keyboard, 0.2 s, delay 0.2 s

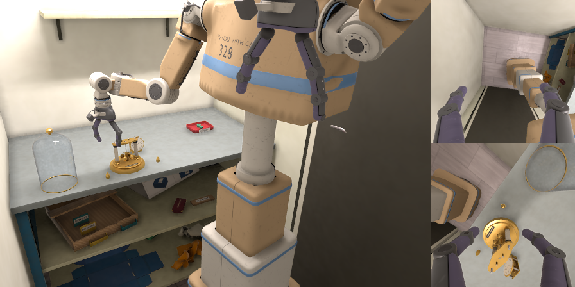R -407 549 1158, 0 100 1, -91 0 41, 76, tips 0 -51 147, 0 42 147. L 96 138 465, 0 100 0, -65 0 76, 126, tips 0 75 146, 0 -74 147. Base. Camera 1507, 2 43 90, 100 -4 0

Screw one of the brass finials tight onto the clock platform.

R> a1 f39 s3 q2 x30 thumb 0 5 0 index 0 -7 0 L> w1
